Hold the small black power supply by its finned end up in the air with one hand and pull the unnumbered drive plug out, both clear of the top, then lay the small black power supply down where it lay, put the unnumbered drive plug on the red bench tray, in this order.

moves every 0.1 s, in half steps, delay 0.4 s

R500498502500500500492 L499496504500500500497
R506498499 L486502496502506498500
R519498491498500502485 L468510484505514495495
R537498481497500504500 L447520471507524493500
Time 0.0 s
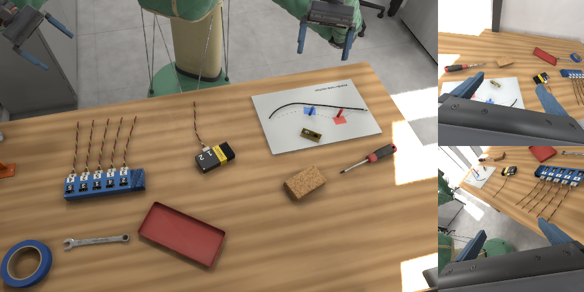C560 R391663421573565478453524415110e297705516 L574647406487560421401492511110e631712510

R552500475497502504492 L434526463509530491497
R563500470495502503500 L427528460510534489500
R565500468495502505492 L423530461512536487497
R567498467495502505500 L423532459512538487500e526422455
R565498468495502505493 L425534460512538489497e524418455
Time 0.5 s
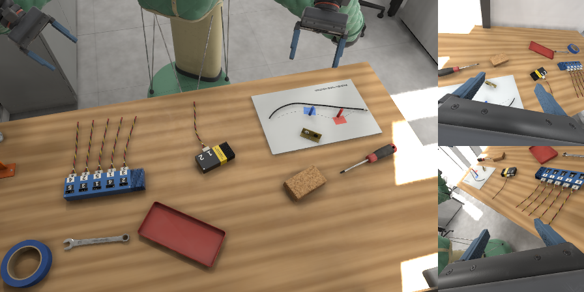C560 R399664418572566477452522415087e300705509 L565652400478565427403496525102e634706506

R565498468495502505500 L423540459512536489500e521414448
R565500468495502505492 L423546459510536489497e517406446
R565498468495502503500 L423556459510536489500e516394444
R565498468495502503492 L423564459511534491500e514378441
R565498468495502505500 L426570462511532491500
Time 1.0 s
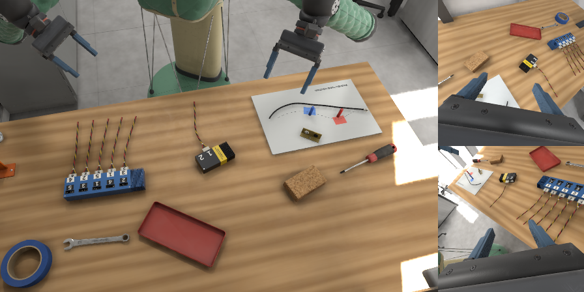C560 R416664408568568473450516415072e310703495 L545662388465575444416501555096e640687494

R561498470495502505500 L436570465509528491500
R556498473495502503493 L444570470507526493495
R547498478495502503500 L453566475505520495500e480338441
R541498481 L462562481503516496500e468338441
R539496483497500504492 L466558483503514496497e454342435
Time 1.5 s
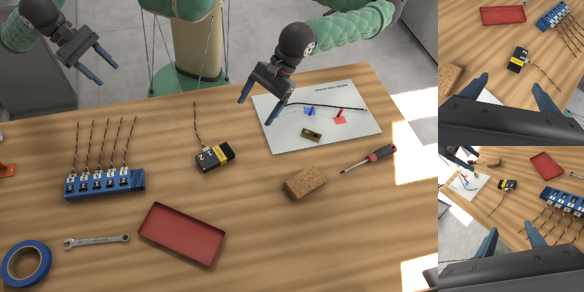C560 R433665400564570470448511415056e320701481 L527679377458583463436501576093e642657480

R532498484 L470554484503512496500e448374434
R524498489498500502500 L475542489502510498500
R510498497 L489520494
hold
hold
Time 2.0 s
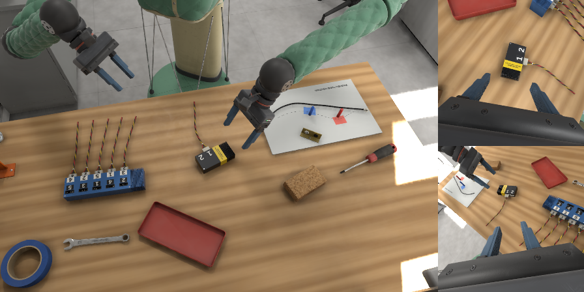C560 R444665394562572468448508415041e328699473 L517696371457586473448501585085e635621465

hold
hold
hold
R497496504 L499494506
L499492506
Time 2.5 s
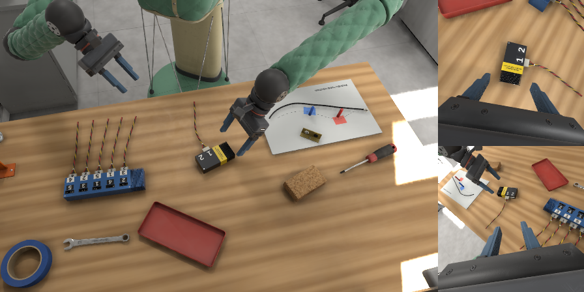C560 R446665393562572468447507415041e329698472 L515699370456586475450500586085e633618463

hold
hold
hold
L494514499
L490532497500500498500
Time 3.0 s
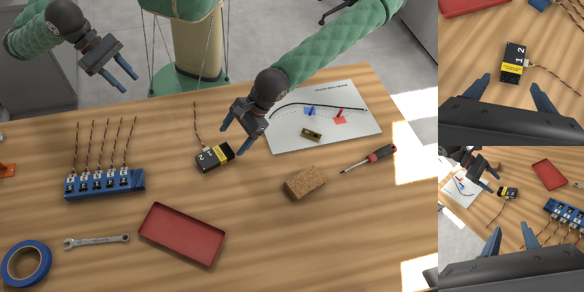C560 R446665393562572468447507415041e329698472 L515699370456586474450500586085e633618463

L486544496
L485546494
L488538496
L492524499
L496510501
hold
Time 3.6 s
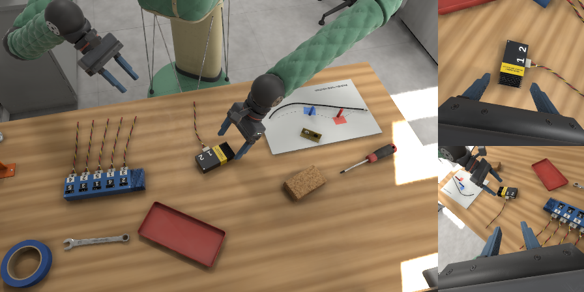C560 R446665393562572468447507415041e329698472 L513706369457587475450500586085e628613457

hold
L499496504500500500460
L500496502500500500460
L500496502500500500460
L500496502500500500460
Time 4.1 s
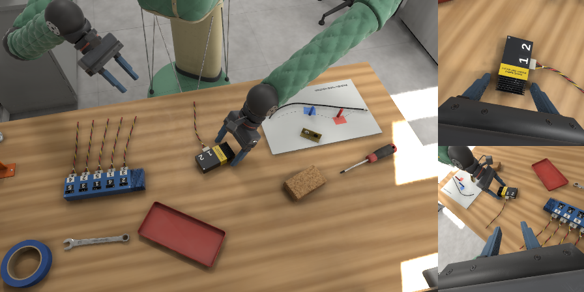C560 R446665393562572468447507415041e329698472 L512712368457587475450500586085e626611454

L499496504500500500490
L499496504500500500490
L499496504500500500490
hold
hold
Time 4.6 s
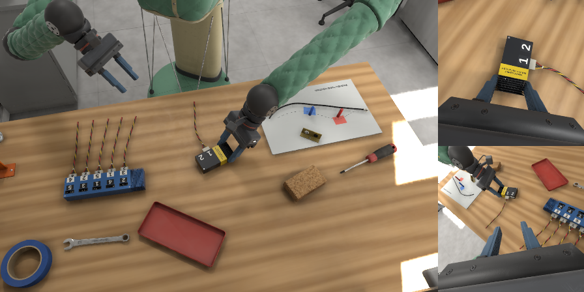C560 R446665393562572468447507415041e329698472 L512712368457587475450500587055e626611454

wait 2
R517498492498502502500 L499468504500498500500
R539498481497502504500 L499438504502494502500
R563498470497502506500e559492455 L497416506503484506500
R574498462495502505500 L495414509506474513500e513502520
R582500459495502505500 L492416511508468515500e515508520
R580500458495502505500 L490424511508468517500
R580498458495504507500 L490426511508466517500
R581498456493504507500 L490428511508466515500
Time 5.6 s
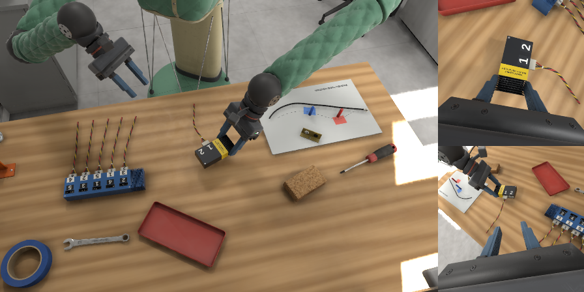C560 R458665387559573466446504416041e339696464 L511697368456586473441495580055e629611459

R582498459493502505500 L492438511506472513500
R578498460495502505500 L495454507505480511500
R563498468495502505500 L497474506
R545496478 L497486504500496502500
R519498491 L497494504
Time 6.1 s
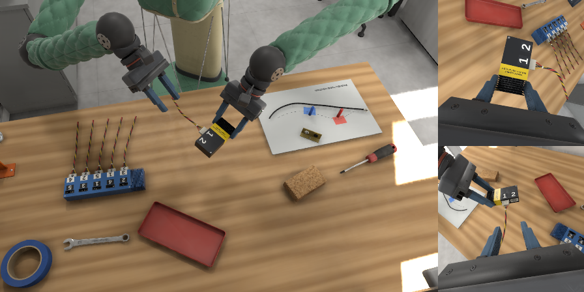C560 R479666376554575461445497417041e356689453 L509680370454582465422481559055e633613465

R504496499e519506496
hold
R499496504
hold
hold
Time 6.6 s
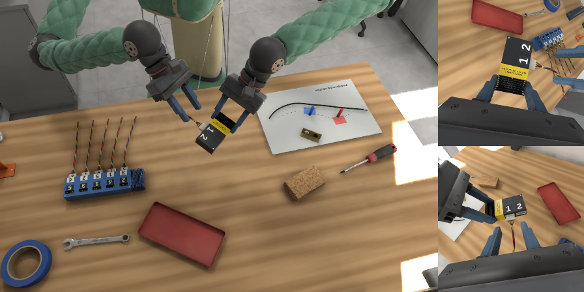C560 R489666370552575459444494417041e365686448 L509677370454581464419478555055e634613466

R500496502
hold
R499494504
hold
hold
hold
